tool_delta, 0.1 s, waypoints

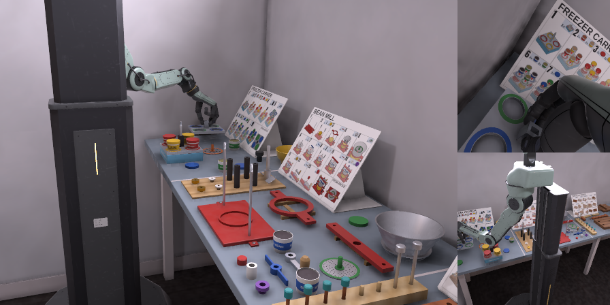R -102 496 2158, 0 100 0, 97 0 24, 16, tips 19 37 148, 31 72 150, 8 72 149, -13 50 69. Base. Camera 600, 1 29 96, 100 -2 0

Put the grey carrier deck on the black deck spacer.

R466490443501500501485t503530488i497484493m499486493r500501498 B500500500
